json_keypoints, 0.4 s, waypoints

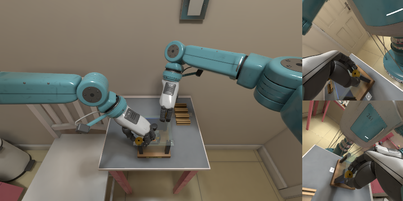R 471 -61 134, -1 1 -100, -93 35 1, 24, tips 16 25 124, 24 64 125, 7 63 125. L 369 40 133, 0 0 -100, 24 97 0, 22, tips 14 -27 125, 24 -64 125, 7 -64 125. Base. Head 0 48. Camera 164 1 556, 67 0 -74, 0 -100 0
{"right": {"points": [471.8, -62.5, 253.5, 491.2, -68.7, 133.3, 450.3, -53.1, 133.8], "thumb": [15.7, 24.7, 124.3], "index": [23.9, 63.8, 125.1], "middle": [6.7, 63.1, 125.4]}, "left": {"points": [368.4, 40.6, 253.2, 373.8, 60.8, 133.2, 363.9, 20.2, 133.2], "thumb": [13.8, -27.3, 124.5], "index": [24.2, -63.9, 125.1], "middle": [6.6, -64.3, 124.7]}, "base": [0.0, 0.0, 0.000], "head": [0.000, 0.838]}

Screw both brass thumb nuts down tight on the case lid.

{"right": {"points": [471.1, -62.3, 253.5, 483.7, -66.7, 133.6, 459.4, -58.3, 133.5], "thumb": [16.0, 34.2, 122.8], "index": [22.9, 61.7, 124.7], "middle": [6.5, 58.7, 123.6]}, "left": {"points": [367.5, 39.9, 253.2, 370.7, 51.9, 133.2, 364.7, 27.5, 133.2], "thumb": [15.8, -41.9, 120.8], "index": [23.3, -58.2, 123.2], "middle": [6.5, -59.4, 123.5]}, "base": [-0.1, 0.0, 0.000], "head": [0.002, 0.837]}
